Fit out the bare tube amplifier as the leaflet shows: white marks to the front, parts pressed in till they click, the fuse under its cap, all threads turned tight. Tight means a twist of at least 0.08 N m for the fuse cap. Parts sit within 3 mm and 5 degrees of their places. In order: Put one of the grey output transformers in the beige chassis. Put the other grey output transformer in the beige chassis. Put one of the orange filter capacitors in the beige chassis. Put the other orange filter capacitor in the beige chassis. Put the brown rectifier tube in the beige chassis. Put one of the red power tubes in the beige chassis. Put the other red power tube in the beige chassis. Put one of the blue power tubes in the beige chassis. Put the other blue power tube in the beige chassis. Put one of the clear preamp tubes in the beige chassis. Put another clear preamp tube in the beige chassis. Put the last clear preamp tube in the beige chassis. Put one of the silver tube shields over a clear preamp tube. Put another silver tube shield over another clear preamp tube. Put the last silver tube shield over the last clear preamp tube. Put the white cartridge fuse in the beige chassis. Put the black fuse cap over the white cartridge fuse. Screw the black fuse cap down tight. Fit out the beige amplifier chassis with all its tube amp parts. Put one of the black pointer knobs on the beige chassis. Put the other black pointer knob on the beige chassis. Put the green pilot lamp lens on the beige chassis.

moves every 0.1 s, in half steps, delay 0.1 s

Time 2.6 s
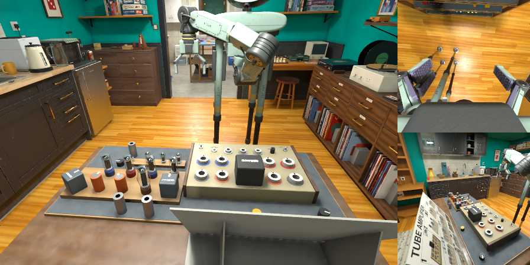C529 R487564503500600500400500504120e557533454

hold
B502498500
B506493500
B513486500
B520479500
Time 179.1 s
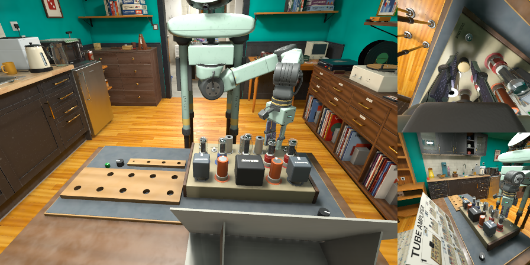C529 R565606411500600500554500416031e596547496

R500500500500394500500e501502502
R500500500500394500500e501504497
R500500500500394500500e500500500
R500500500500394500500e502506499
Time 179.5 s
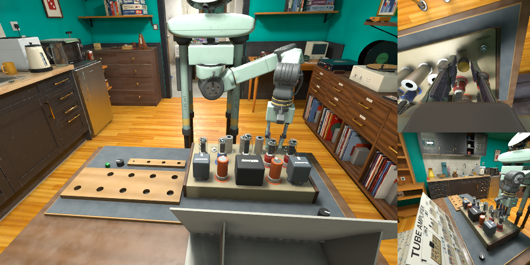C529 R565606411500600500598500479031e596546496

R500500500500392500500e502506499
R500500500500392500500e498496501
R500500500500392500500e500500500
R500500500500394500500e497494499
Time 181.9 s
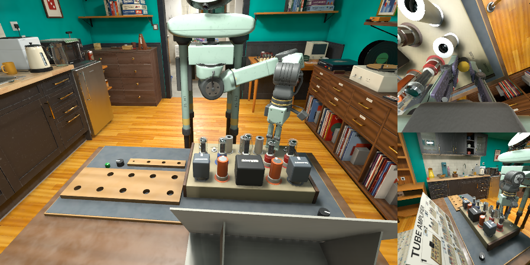C529 R565606411500600500567500574024e598551495

R500500500500606500500
R500500500500608500500
R500500500500606500500e501502502
R500500500500606500500
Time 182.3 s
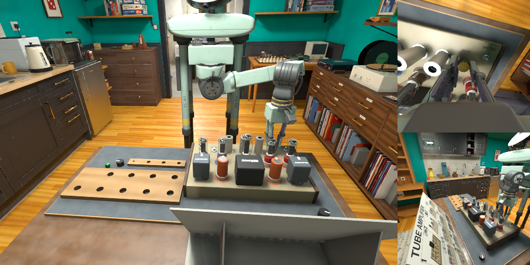C529 R565606411500600500600500503024e600560493

R500500500500606500500e502514496
R500500500500606500500e499496503
R500500500500610500500e499494503
R500500500500608500500e502506499
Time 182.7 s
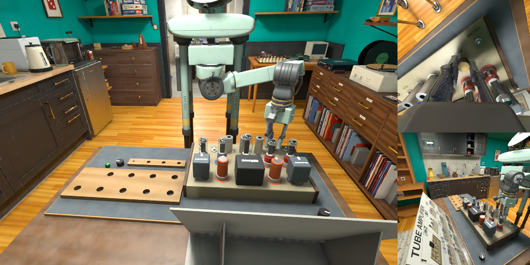C529 R565606411500600500573500431024e600559493

R500500500500608500500e499494503
R500500500500608500500
R500500500500610500500e499496503
R500500500500606500500e499490506
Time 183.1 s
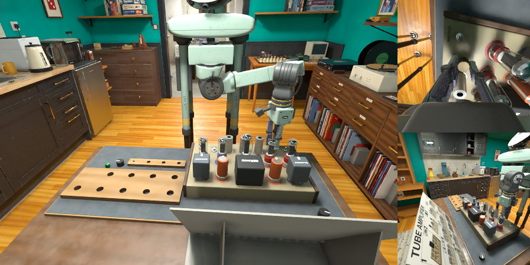C529 R565606411500600500500500400024e600560493

R500500500500606500500
R500500500500608500500e502508499
R500500500500608500500e499496503
R500500500500608500500
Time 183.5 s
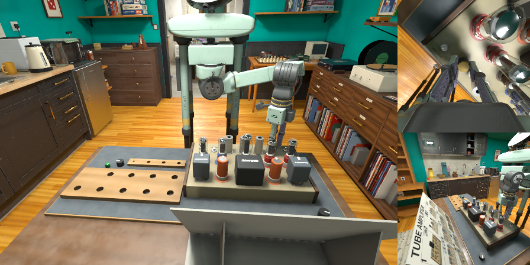C529 R565606411500600500428500430024e600560493

R502500499500608500500
R502500499500608500500
R502500499500598500510
R502500499500562500507
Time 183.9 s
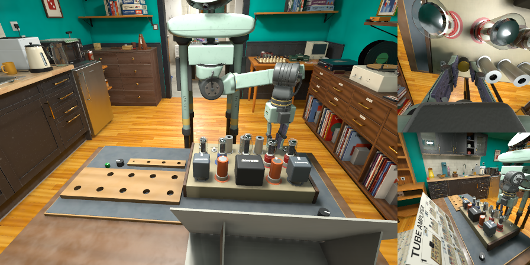C529 R565607411500600500400500502024e601564492

R500500500500524500500
hold
R500500500500500500500
hold
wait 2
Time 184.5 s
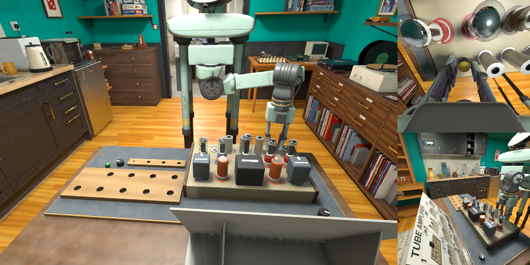C529 R565607411500600500402500521031e601567491

R498500501500456500500e498480508
R498500501500410500500e491446513
R500500500500394500500e488428522
R500498500500390500500
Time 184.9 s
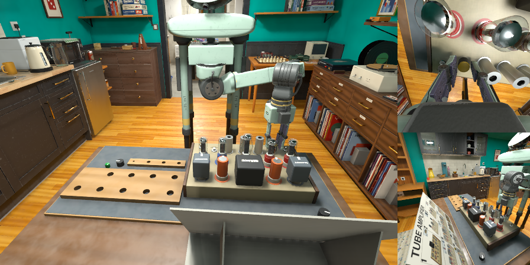C529 R565607411501600500402501479031e600561492

R500498500500392500500
R502500499498392501500e494478509
R500500500498390501500
R500500500500392500500
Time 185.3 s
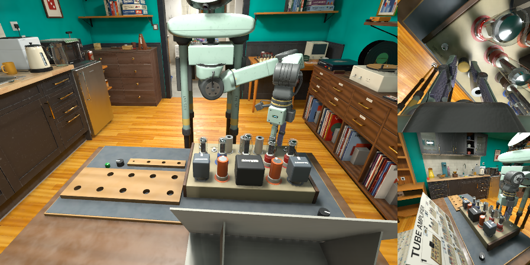C529 R565607411500600500448500415031e598551495

R500500500500392500500
R500500500500394500500e493480504
R500500500500392500500e504510500
R500500500500394500500
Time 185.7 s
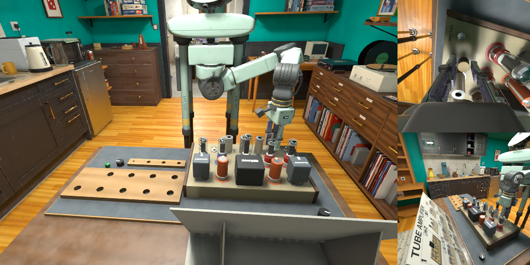C529 R565607411500600500526500403031e596545496

R500500500500394500500e501502502
R501498502500392500500e501504502
R500500500500392500500e503508501
R502500499499390498500e501502502
